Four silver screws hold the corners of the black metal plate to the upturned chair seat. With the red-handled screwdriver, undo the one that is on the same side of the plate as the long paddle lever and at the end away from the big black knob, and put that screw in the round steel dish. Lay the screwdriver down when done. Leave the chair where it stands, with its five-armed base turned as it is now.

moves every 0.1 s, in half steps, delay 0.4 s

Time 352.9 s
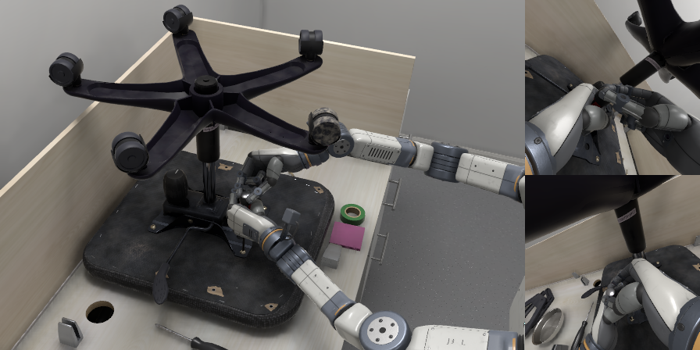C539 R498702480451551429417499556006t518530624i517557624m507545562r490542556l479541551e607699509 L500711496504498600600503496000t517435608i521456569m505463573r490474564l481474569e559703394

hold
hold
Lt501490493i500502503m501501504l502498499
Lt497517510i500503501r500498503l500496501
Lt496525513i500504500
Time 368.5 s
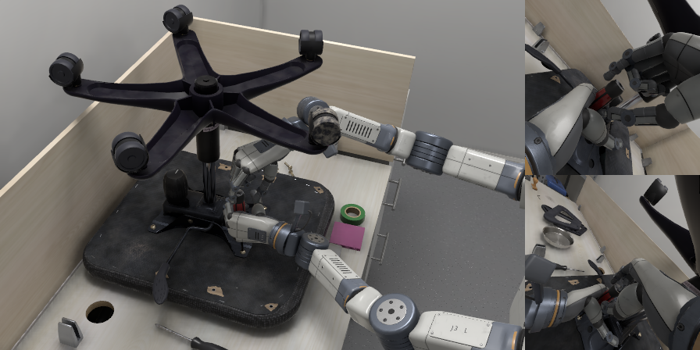C539 R499704479474595484417470453024t515519624i515574626m506543574r491540565l479539559e593686500 L492716496467501594594500533022t504499624i521461567m506461570r490463564l478462554e564703403

Li502502503m500499498r500500499
Lt500502500i502501502l500499499
Li503499500
Lt500499500i502497498m500500499
Lt500498500i500498498l499500499
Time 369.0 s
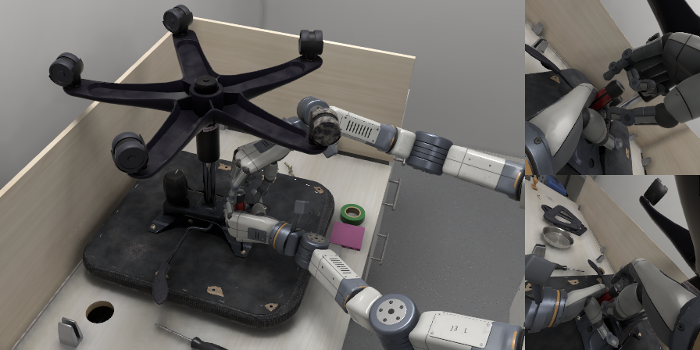C539 R499704479474595484417470453024t515519624i515574626m506543574r491540565l479539559e593686500 L492715496467501594594500533020t504498624i520464570m506462568r490466563l479463555e564703403

R500498500 L502500500i498498498
L504500499i498499498l499501500
R500496500 L507500498t500502500i498500498l500501501
R498496500 L507500498t500501499i497501498l501501501
R498496500 L506500499i498502500
L504502499t500499500i499503501
Lt500501500i502502502l500499500
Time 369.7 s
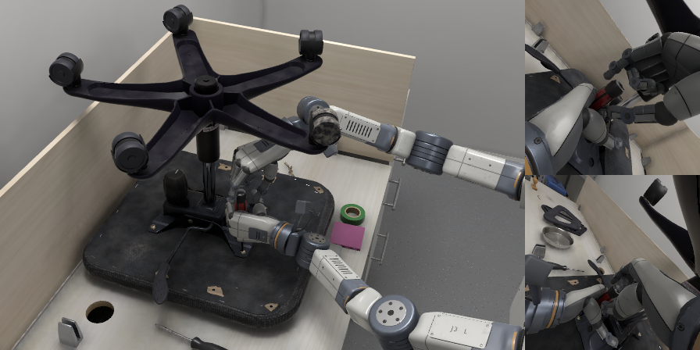C539 R499704479474595485417470453024t515519624i515574626m506543574r491540565l479539559e593686500 L493715496467501594594500533021t504498624i520461567m506462567r490466563l478462554e564704403

R500500500 Lt500500501i502501503l501498500
Li503499503
Lt500499500i503497502m500500501l501498499
Li502496500
Li500497499l501501504
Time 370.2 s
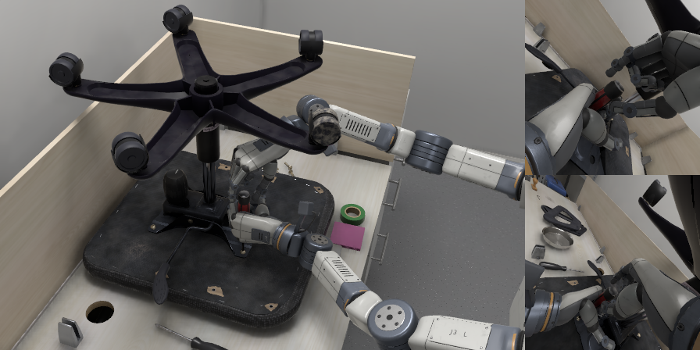C539 R498703479474595484417470453024t515519624i515574626m506543574r491540565l479539559e592685499 L494716495467501594594500533020t504499623i519464568m506462567r490466563l479463555e563704401

Lt500501500i498498497l500501505
Lt500501500i498501495l499500506
Li497502496r500499499l500501504
Lt500499500i497504498l501502501
Li497504499
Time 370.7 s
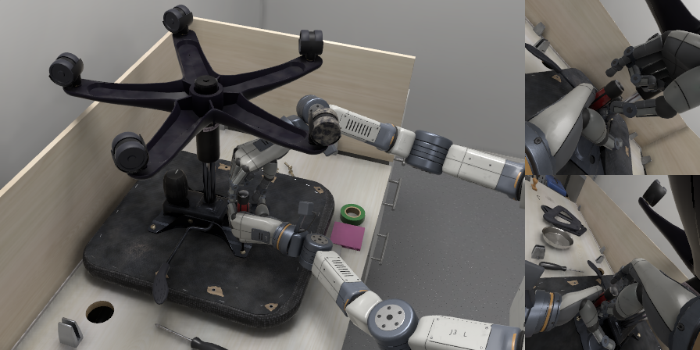C539 R498703479474595484417470453024t515519624i515574626m506543574r491540565l479539559e592685499 L494716495467501594594500533022t504498623i521460569m506462568r490466563l479462557e563704401

Lt500502500i499503501l501502499
Lt500502500i502502503
Lt500499500i503499505r500501500
Lt500498500i503496503m500500499
hold
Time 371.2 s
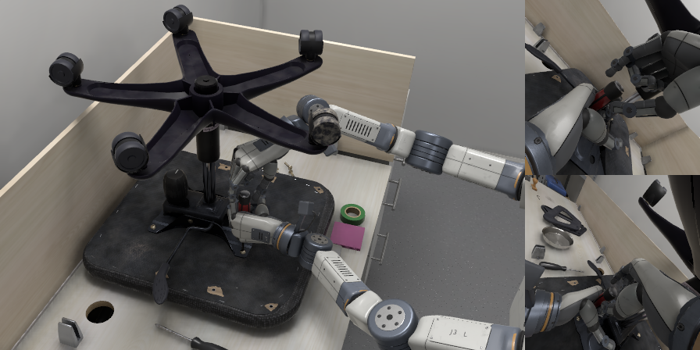C539 R498703479474595485417470453024t515519624i515574626m506543574r491540565l479539559e592685499 L494716495467501594594500533020t504498624i518465566m506462568r490465562l479464560e563704401

Li500498499
Lt500501500
Rt500503500i500496500 Li499501498
R501500504t501513498i502487498m500500498r500500499l500500499 Lt500500499
R501502506t500504499i501495499m500501500r500500501l501500500
Rt501514497i502486496m500500498r500500498l500500498 Lt500499500
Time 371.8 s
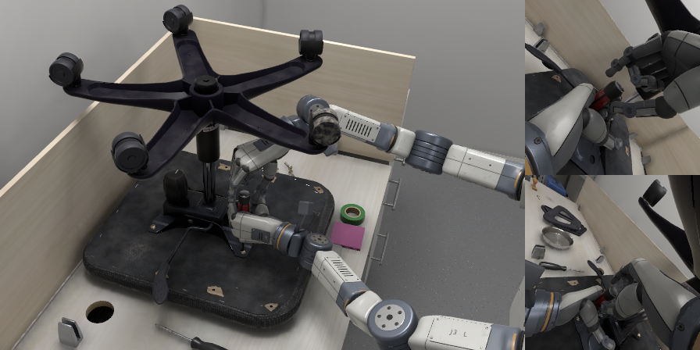C539 R498703479474595485417470453024t515520624i515574626m506543574r491540565l479539559e592685499 L494716495467501594594500533021t504498624i521462570m506462567r491466562l479465559e563704401

Rt500509498i500490498m500500497r500500497l501500497 Lm501499500
R500500500t501509498i501491498m500500501r500500501l500500501
Rt500501499i500500499m500500503r500500503
Rt500494500i500506500m500501505r500500505l500500504
Rm500501504r500500504l500500503 Lm499500501
Rt501495500m500501503l500500503
Rt502498500i499502500m500501503r500500502 Lm498501500
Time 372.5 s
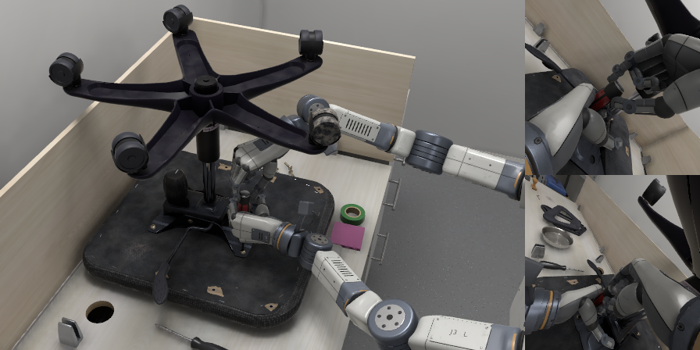C539 R498703480474595484417470453011t516528623i516565624m506543571r491540563l479539557e592685500 L494716495467501594594500533020t504498623i520463568m507461567r491466562l479465559e563704401

Rr500501502l500500502 Lt500501500m499501500
Rt501501500i499498500 Lm500500499
Rt501506499i500494499m500500501 Lt500501500
Rt501511499i501489499r500500501
Rt500513498i501487498m500500501l500500501 Lt500499500m501500500
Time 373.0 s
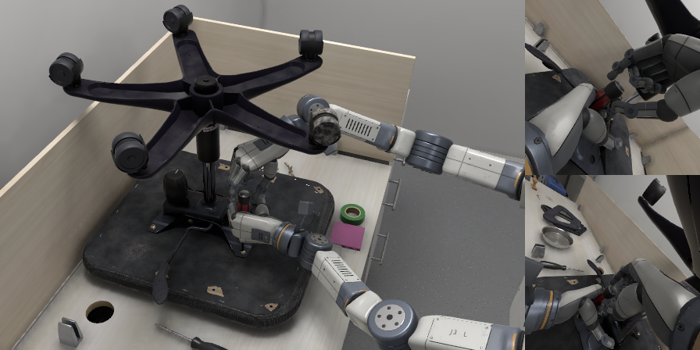C539 R498703480474595484417470453021t517522623i515572624m506545578r491541570l479539563e592685500 L494716495467501594594500533020t504498623i520463568m505462568r491466562l479465559e563704401

Rt497509498i501490498r500500501 Lt500499500
Ri503491497m499501501 Lt500501500
Rt495509498i504491497r500500501 Lt500501500
Rt495509498i505490497 Lt500500499
Rt495510499i506490498m500500501 Lt500499500
Rt495511499i505489498
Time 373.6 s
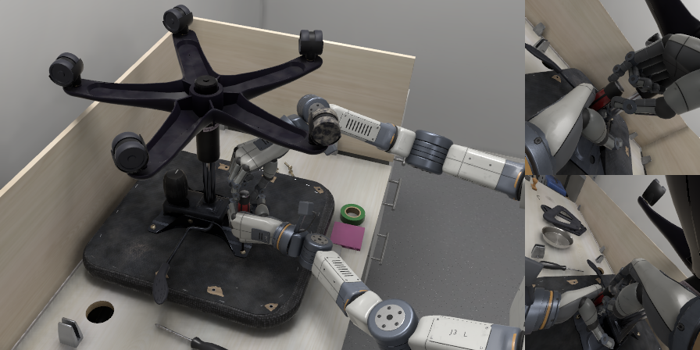C539 R498703480474595484417470453011t516529622i516565624m506545580r491541572l479539565e592685500 L494716495467501594594500533020t504498624i520463568m506462567r491466562l479465559e563704401

Rt496512499i505488498 Lm499499499
Rt497512498 Lt500501500
Rt499511498i501489497l500501501 Lt500500499i500499500
Rt494499500i504500500 Lt500500499
Rt493497500i505503500 Lt500499500m501500499
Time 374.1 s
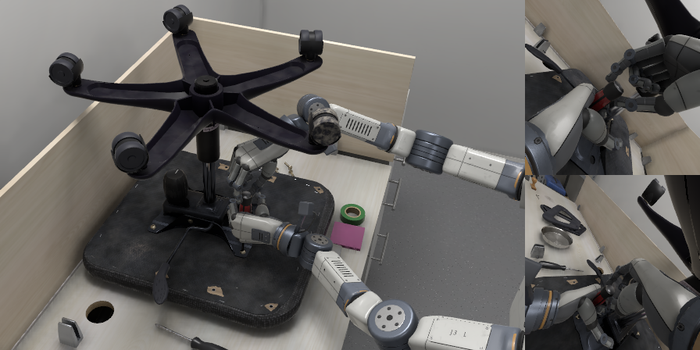C539 R498703480474595485417470453006t506532623i526563625m506545581r491541572l479539565e592685500 L494716495467501594594500533020t504498624i520463568m506462568r491466562l479465560e563704401

Rt495495500i504505500 Lr499499500l501499499
Rt502493500i498507500 Lm502500498r499498500
Rt511491500i490508500 Li500500499m501501498l501499498
Rt517492500i484507500 Lt500501500i500501498r500499500
Rt516496500i486503500 Lr500500499l502499499
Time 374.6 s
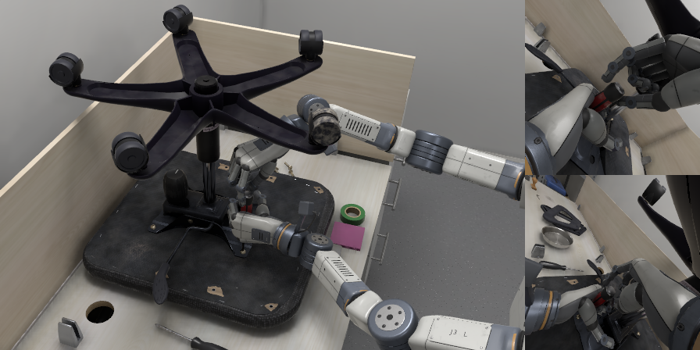C539 R498703480474595485417470453006t499533623i532562624m506545581r491541572l479540566e592685500 L494716495467500594594500533021t504498623i520462569m506461568r491466563l479465560e564704401

Rt509502499i491498499 Lm499500499r500501499
Rt504509499i497491499 Lm498499500l502500501
Rt502513498i501488498 Lt500501500i501500500m498498501
Rt499512498i501489498 Li500500501m498497501l502500502
Ri501493498 Lt500499500i500499501m499497501
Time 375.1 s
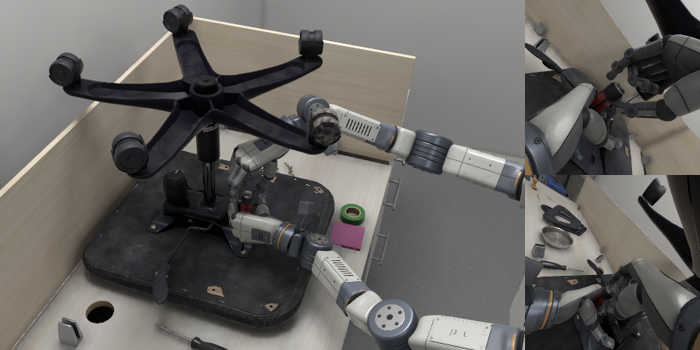C539 R498703480474595485417470453021t515522623i517571624m506545581r491541572l479540566e592685500 L494716495467500594594500533020t504498623i520463568m507463567r490465563l480464558e563704401

Ri501493498 Lt500499500i500498501m501498500l501499502
Rt500510497i502493498 Li500498501m502500499l500499500
Lm503501498
Rt501509498i503494498 Lt500501500i499500500m503503497r500499499l500500499
Rt501508498 Li499501498m503503496l501500499
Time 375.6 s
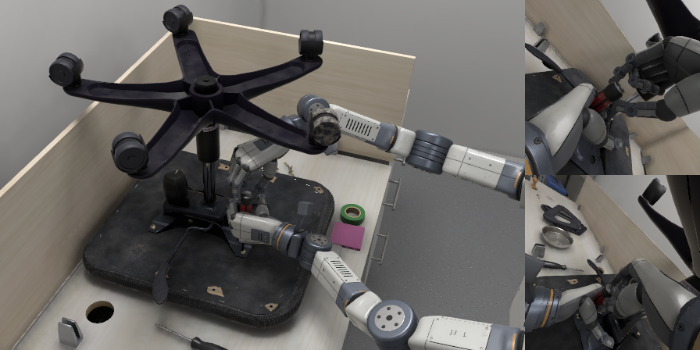C539 R498703480474595485417470453012t513527623i516563623m506545581r491541572l479540566e592685500 L494716495467501595595500533022t504498623i520462569m505460569r490466563l480465560e563704401

Rt500508498 Lt500499500i499502497m501503496
Ri501494499 Lt500499500i500501498m499501497r499499500l502499499
Rt503507499i501496499 Li500501500m497499500
Rt502501500i501502500 Lt500502500i500500501m497497503l502499500
Rt501494501i501508501 Lt500502500i501499501m497496503
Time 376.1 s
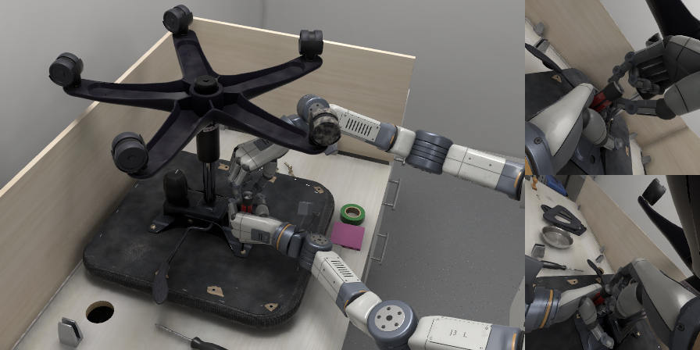C539 R498703480474595485417470453009t511530622i519562623m506545581r491541572l479540566e592685500 L494716495467501595595500533021t504499623i520462568m508463566r491466562l479465559e563704401

Rt500492501i501509501 Lt500500499i501499501m498496503l502499501
Rt502493501i500508501 Lt500499500m500496502
Rt503497500i498504500 Lm502498501l501500501
Rt505499500i497502500 Li499500499m503501499r500500499
Ri496501500 Lt500501500m503504497l500501500
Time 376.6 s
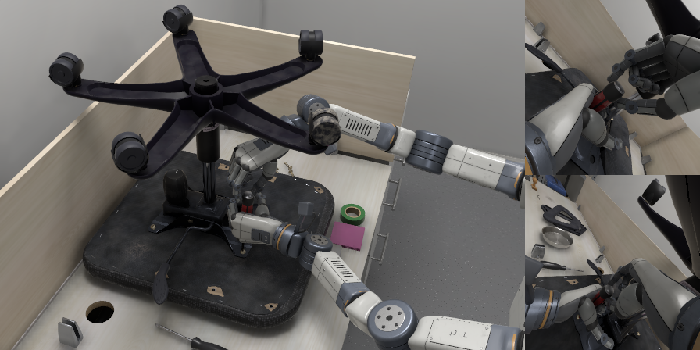C539 R498703480474595485417470453013t510527623i520566624m506545581r491541572l479540566e592685500 L494716495467500595595500533022t504499623i520462568m505461568r490465563l480464559e563704401

Rt500500501i500500501m500500499 Lt500499500i498501498m503505498
Rt501500501i498500501m500498494r500499495l500499497 Lt500499500m502505497
Rr499499494l500499495 Lt500499500i500501499m500502498l501499500
Rt502501501l500499495 Lt500502500i501500500m498499499
Ri499500500l500500498 L498500501t500501500i501499501r499500499
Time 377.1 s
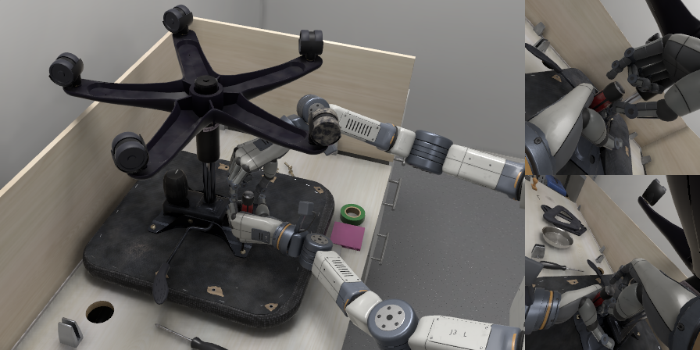C539 R498703480474595485417470453022t514522623i517572624m506545581r491541572l479540566e592685500 L494716495467501594594500533022t504499623i520462568m507461568r490465563l479465559e563704401

Rr500500499l500500498 L493500502m499498501
Rt502501500 L491500502t500499500i500499501m499498501l502499500
L494500501i500499501m499497501l501500500
Rt500500499 L496500499m499497501
Rt499500500 Lt500501500i501499500m500498500l502500500
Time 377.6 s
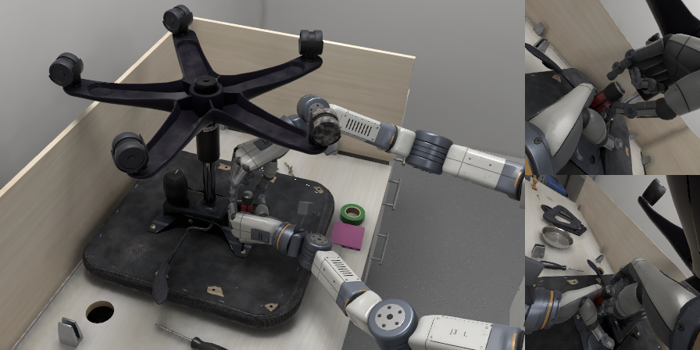C539 R498703480474595485417470453021t514522625i516572625m506543575r490540566l478539561e592685500 L494716496467501594594500533021t504499624i520463568m506463567r490465563l479465559e564704402

Li501500499m501500499l502500500
Lt500500499i500501499m502501498l501500500
Rt500505500i499496500 Lt500499500i499502498m502503497
Lm501504496
Rt500505500i500496500 Li499501498m500504497
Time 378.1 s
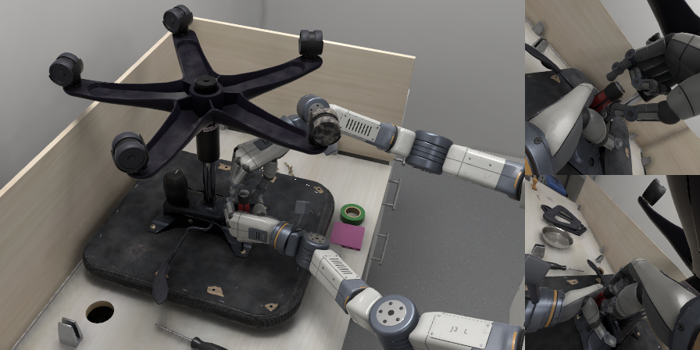C539 R498703480474595484417470453020t515522624i515572625m506543575r490540566l478539559e592685500 L492716496467501594594500533023t504499624i521462569m506460568r490466563l479465559e564704403

Rt500505500i500495500 Lt500501500i499500499m499502498
Rt500500499i500495500 Lt500501500i499499500m498499500
Rt500499500i500495500 Li500498502m498496503
Rt500504499i500498499m500500499 Lt500499500i501497503m498495502
Rt501508499i501496499m501500497r500501498l501500498 Li502497503m499495502
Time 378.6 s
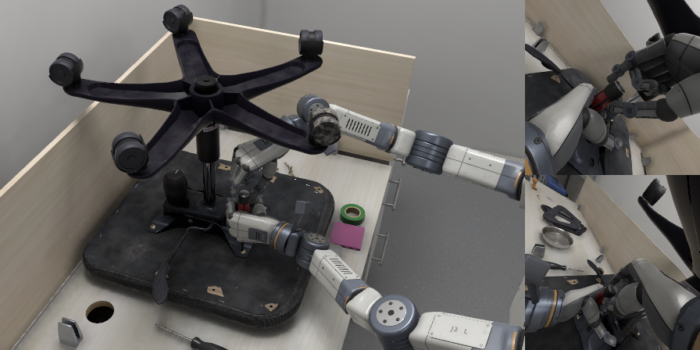C539 R498703480474595484417470453014t515527625i515568625m506543575r490540566l478539559e592685500 L492716496467500594594500533018t504498624i520464567m507465565r490466563l479465559e564704403

Ri500498499r500500497
Rt500506499i500497499m500500497r500500497l501500497 Lt494500499i500502498m503502499l502499500
Ri500496499m500500497r500500497 Lt494500499m503505498
Rm500500497l500501498 Lt495499499m503505498
Ri501495499m500500497r500501498 Lm503504497
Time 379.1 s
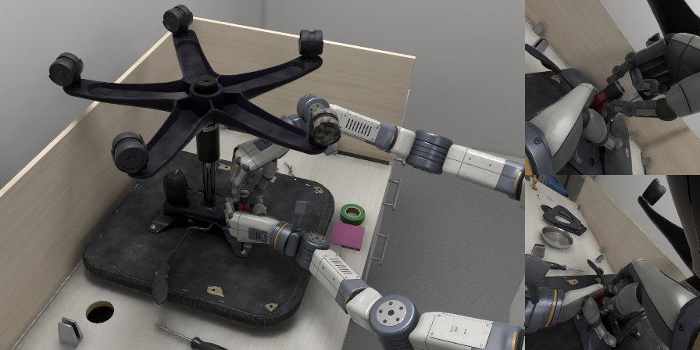C539 R498703480474595485417470453011t515528624i515566625m507543572r490540564l479539558e592685500 L492716496467501594594500533023t504498624i521460571m504459568r490466563l479465559e564704403

Rr500501498l500501498 Lm501501499
Rm500501498 Lt500502500m499498501r501500500
Rt500506499r500501498 Lt500502500m497497502l502500501
Ri500495499 Lt501500500m498498502l502501501
Ri500494499m500500499l500500499 Lt500499500l502501502
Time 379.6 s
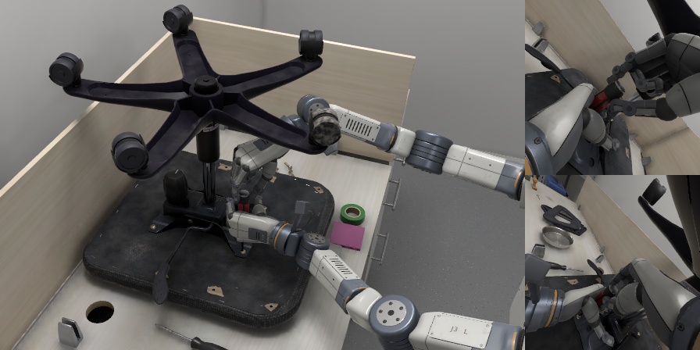C539 R498703480474595485417470453011t515529624i515566625m507543568r490541561l479540555e592685500 L492716496467501594594500533017t498497622i520463568m509465566r490466563l479465559e564704403

Li500499500
Rt500508498i501492498m500500499r500501499 Ll501500501
Rt501511497i502490497m500500498r500501498l500501499 Ll501499500
Rt501512497i502489497m500501497l500501498 Lt500501500
Rt501513497i502488497r499501498
Rt501513496 Lt500499500i499500499
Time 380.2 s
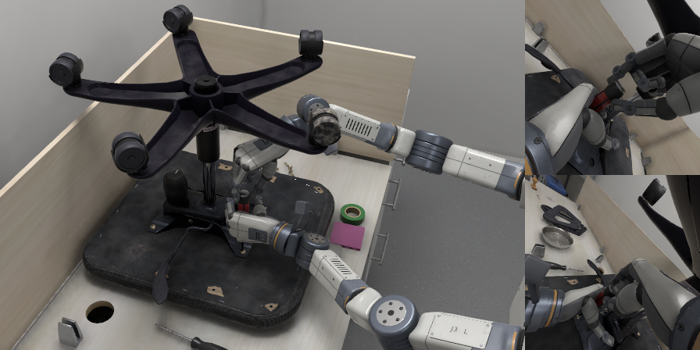C539 R498703480474595485417470453011t515529625i515566625m507544566r490542559l478540553e592685500 L492716496467501594594500533019t498497623i520463568m506463568r491466564l480466561e564704403

R500502500i501487496m500500499 Lt500499500
R500504500t501514496r500500499 Li499501499
R500506500i502486496 Li500501499
Lt500502500i501501499
R500508500t501515496i502485496 Lt500501500i502500500
Rt501517495i502483495 Lt500499500i502500500
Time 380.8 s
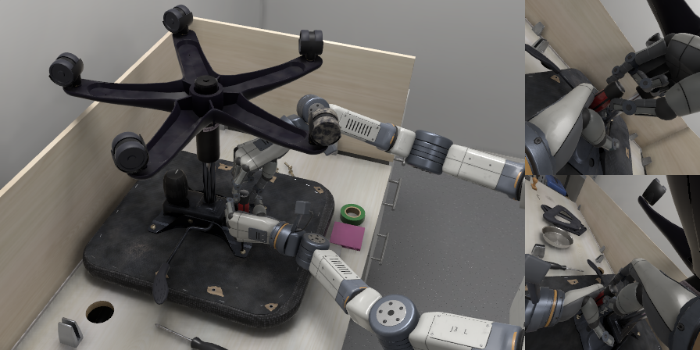C539 R498703480474595485417470453010t515530624i515565625m507545563r490543556l478541551e592685500 L492716496467501594594500533019t498497623i519462568m506463568r491466563l480465560e564704403

Li502499500
Lt500499500i500499500l501500499
Li499498501
Lt500502500i498498501
Li499499501
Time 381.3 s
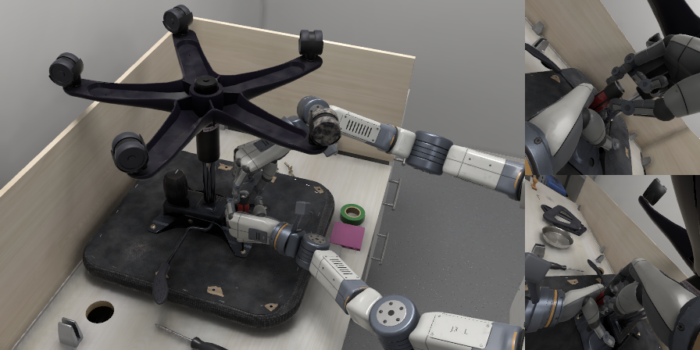C539 R498704480474595484417470453010t515530624i515565625m507545563r490543556l478541551e593686500 L493716496467500595595500533019t498497623i521463568m506463568r491466563l480465560e564704403

Lt502503500i499502515
Lt505506501i501492541m500498502r499498501l500499500
Lt511510501i500459555m500497503l500498500
Lt510511500i498438540m500496503r500496503l500497499
Li496447514m500496503r500497501l500497499
Lt507505499i495469497m500497503l500497499
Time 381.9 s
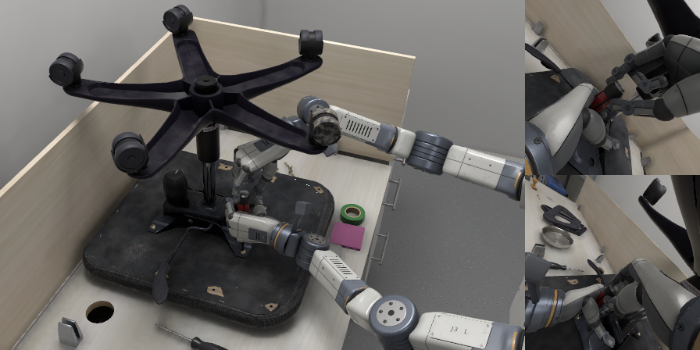C539 R498704480474595484417470453010t515530624i515565625m507545563r490543556l478541551e593686500 L493716496467500595595500533021t499499623i520464578m506463568r491466563l480466560e564704403

Li497486496r499498500l500497499
Li498493498r499497500l501498500
Ll501497500
Lt501500500r500497500
Rt504516495i503482494
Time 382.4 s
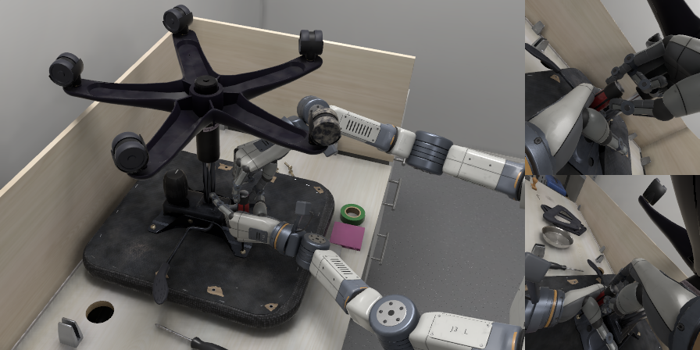C539 R498704480474595484417469453009t514531624i515565625m507545563r490543556l478541551e593686500 L493716496467500595594499533066t511511623i517402626m506458573r491462566l479463560e564704403

hold
hold
Ll502500500
hold
hold
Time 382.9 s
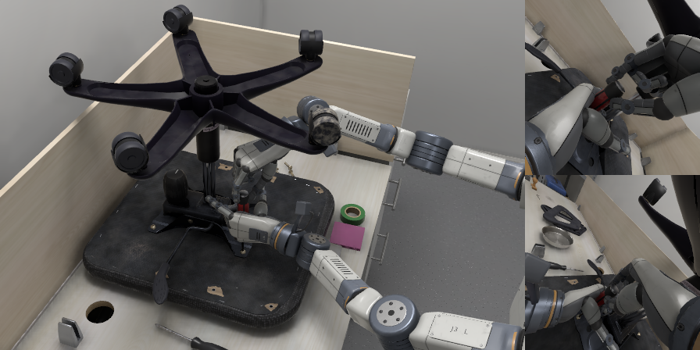C539 R498704480474595484417469453009t515531624i515565625m507545563r490543556l478541551e593686500 L493716496467500594594500533071t515512623i515394624m506457574r490459567l478460560e564704403

Lr500500498l502500500
hold
Ll503501499
hold
hold
R500508502 Ll502500500
hold
hold
Lr500500498
Ll502500501
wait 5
Lr499500500l501500500
Li501500500m500500506r500500501
Li503500500m499497522r500503512l502503506
Li505500500m498475543r498487541l500499527
Li505500501m498442544r497450554l496475546
Li503499500m499441527r497434540l493439538
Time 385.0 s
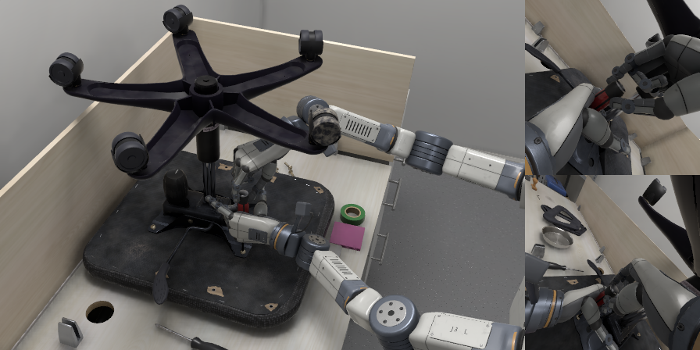C539 R498704480474595484418469452009t515531624i515565625m507545563r490543556l478541551e592686500 L493716496467500595595500533071t515512623i515394624m506457574r490460566l479461560e564704403

Lm500460508r499446514l493438516
Lm500485499r501475499l497462498
Li500501500m500496500r501491498l500486494
Li500501501l500494497
Li500502501r500498500
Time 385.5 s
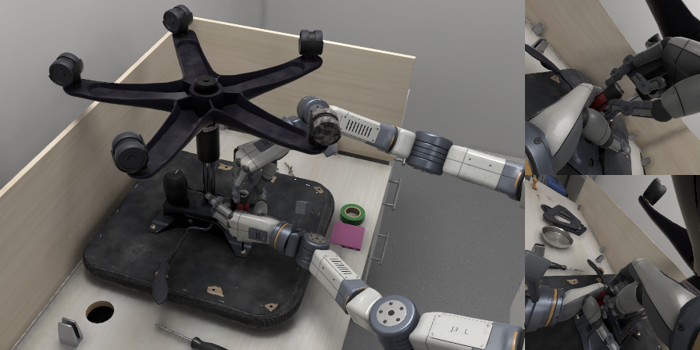C539 R498704480474595485417469453009t515531624i515565625m507545563r490543556l478541551e592686500 L493715496467500594594500533095t515512623i521394624m504409626r487420623l476438607e564704403

hold
Li500499500
hold
hold
hold
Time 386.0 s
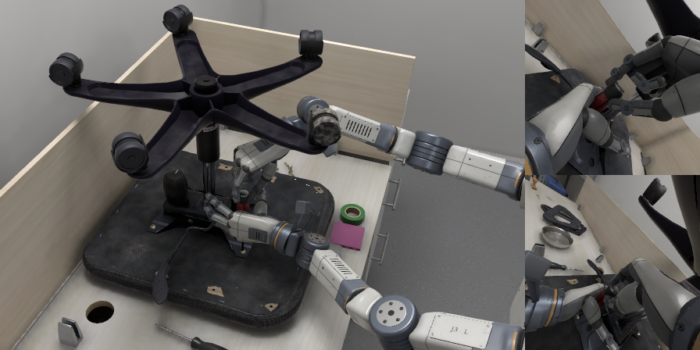C539 R498704480474595485417469453009t515531624i515565625m507545563r490543556l478541551e592686500 L493715496467501595595500533096t515512623i521395624m504394625r488393621l472397603e564704403

hold
Rt503515496
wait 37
L504502483500506500500
L509502463500512500500
L510504449498520500500
L512506449494528501500
L506508458490532500500
L501508469488534499500
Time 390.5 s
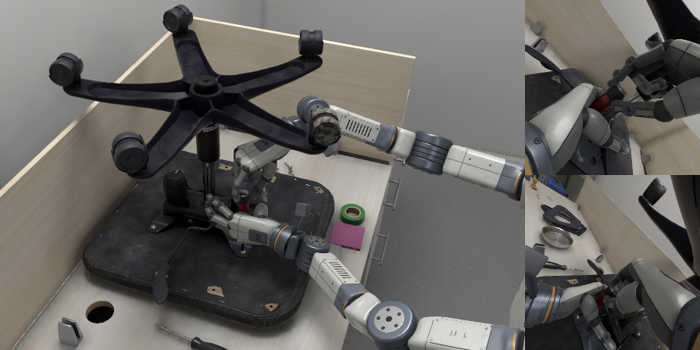C539 R498704480474595484417469453009t515531624i515564625m507545563r490543556l478541551e592686500 L493716493470501595595500530096t515512623i521395624m504394625r488393622l472396603e563704400

L499506479487534501500
L495510478485534501500
L495514478484532500500
L497516477482530500500
L502510482477524501500
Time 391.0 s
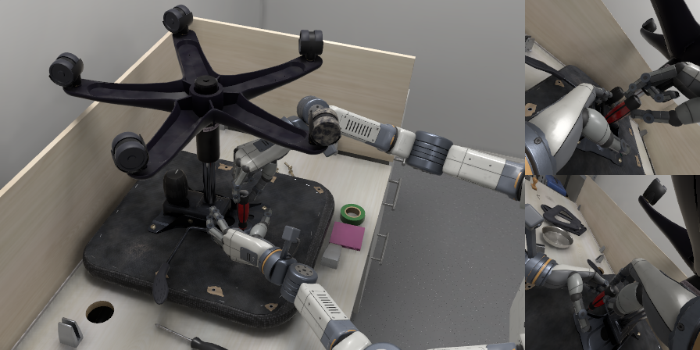C539 R498704480474595484417469453009t515531624i515564625m507545563r490543556l478541551e592686500 L496718483497508600600501503096t515512623i521395624m504394625r488393622l472396603e556705380

L501506486473516502500e481464487
L500504492468504505500e476448482
L501504496466496506500e470426480
L503502497466492506500
L501504494466492504500
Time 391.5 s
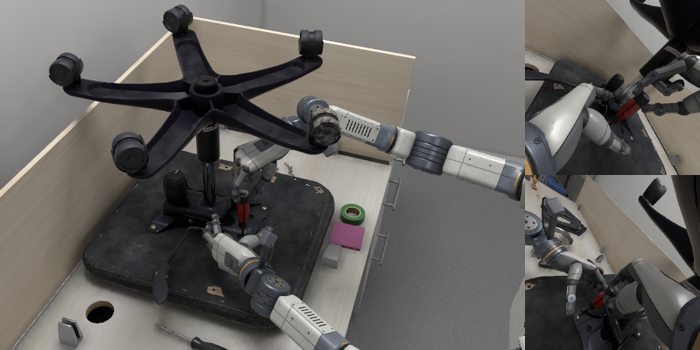C539 R498704480474595485417469453009t515531624i515564625m507545563r490543556l478541551e592686500 L496721477522526594597500478096t515512623i521395624m504394625r488393622l472396603e557707378

L501504494468492505500
L502506499468492505500
L500504498474492504500
L500502498483494504500
L500502500491498502500
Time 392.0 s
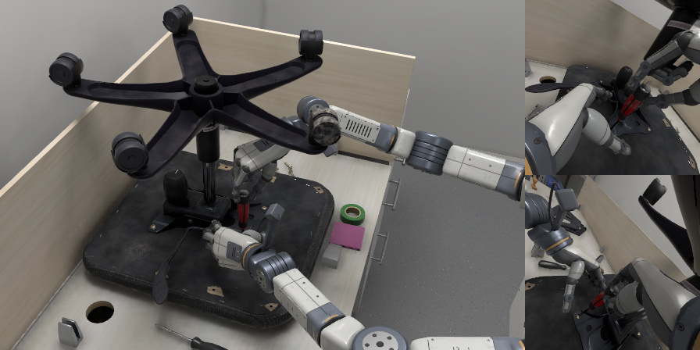C539 R498704480474595485417469453009t515531624i515564625m507545563r490543556l478541551e592686500 L497723475515557581598499482096t515512623i521395624m504394625r488393622l472396603e550685375

hold
hold
hold
hold
hold
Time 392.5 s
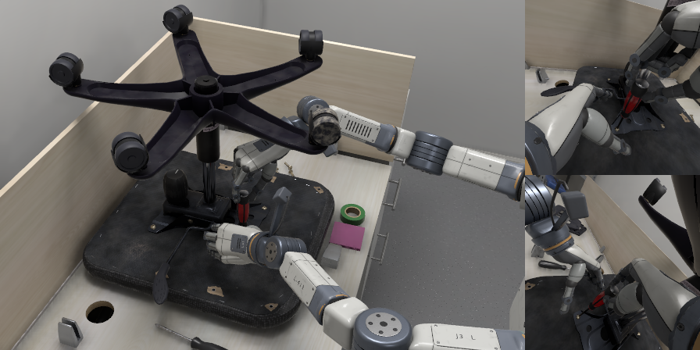C539 R498704480474595485417469453009t515531624i515564625m507545563r490543556l478541551e592686500 L497724474510568572599500486096t515512623i521395624m504394625r488393622l472396603e550681377

hold
Lm500501500
Li499499499m500515500r500508501l500501500
Li497500499m500541488r500539496l502520507
Li495499499m501555465r502563470l505551498
Lm502545452r502554450l507561470
Lm502522462r503527451l505541450
Lr501505472
Rt502514496i503482494 Li499497499l500500484
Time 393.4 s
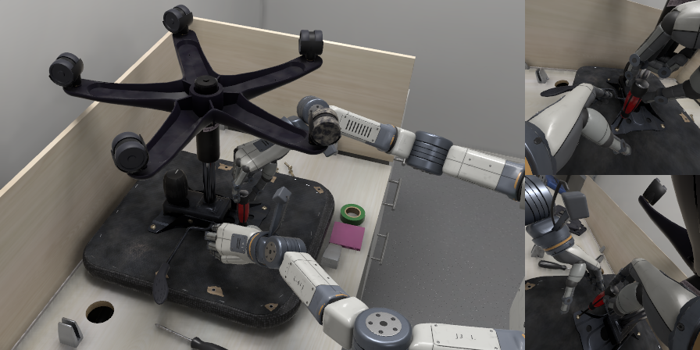C539 R498704480474595485417469453009t515531624i515564625m507545563r490543556l478541551e592686500 L497724474510568572599500486093t515512623i520397625m504412624r488406623l473403606e550681378

Lm500500498
Lr500500499l500500498
Lr500500499l500499497
hold
hold
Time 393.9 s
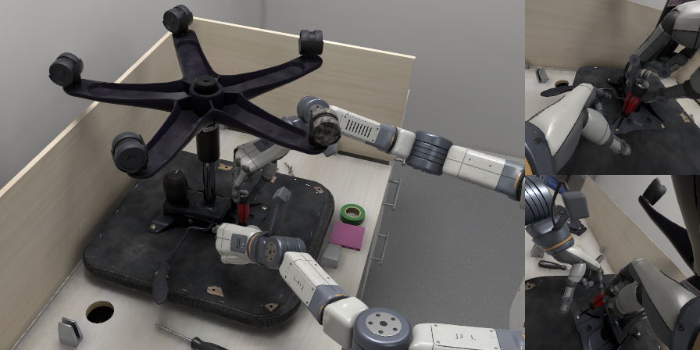C539 R498704480474595485417469453009t515531624i515564625m507545563r490543556l478541551e592686500 L497724474510568572599500486070t515512623i515396624m506457575r490460567l479462563e550681378

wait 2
L500502502t500485502i500509502
L501504502t500482502i500511502
L501504504i500513501
L499504504t500489500i500511500
L499504504t500489500i500510500
L500504502t500487500i500511500
